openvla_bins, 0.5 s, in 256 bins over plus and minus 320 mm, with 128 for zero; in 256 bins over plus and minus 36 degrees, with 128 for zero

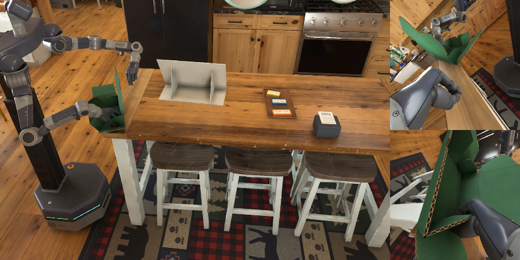R -464 -34 1901, 55 70 45, 15 -61 78, 20, tips 14 40 124, 20 50 119, 4 99 126, -15 96 122, -27 97 106. L -426 -311 2190, -2 87 50, 21 -48 85, 0, tips 15 -41 123, 24 -49 125, 6 -49 125, -10 -41 60, -22 -40 55. Base. Camera 1170, -2 -78 -62

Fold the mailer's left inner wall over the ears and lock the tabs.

132 127 130 136 105 152 13 128 128 128 128 128 128 128 128 128 128 128 128 128 128 128 128 128 128 128 128 128 0 128 128 128 128 128 128 128 128 128 128 128 128 128 128 128 128 128 128
